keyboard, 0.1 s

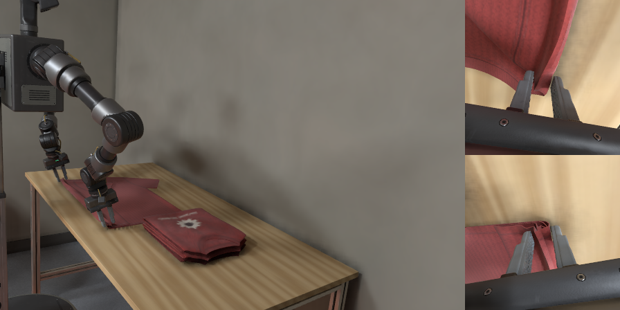R -427 637 1470, 24 96 18, -76 29 -59, 26. L -812 638 1965, 23 96 18, -76 30 -58, 26. Base. Camera 665, 2 22 98, 100 -10 0

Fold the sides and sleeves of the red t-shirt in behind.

R> r1 s1 L> a1 r1 s1
